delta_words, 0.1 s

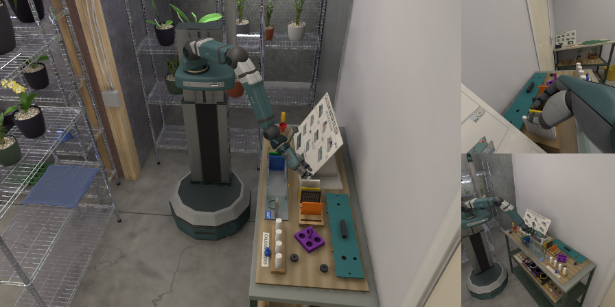R 307 1088 1198, 78 62 -11, -13 -1 -99, 7, tips 15 31 124, 15 63 125, 7 44 74. Base. Camera 1236, -2 63 77, 100 3 0

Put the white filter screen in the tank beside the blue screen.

R right 10 near 17 tipright 1 open 1t500500500i500500500m500500500 B500500500
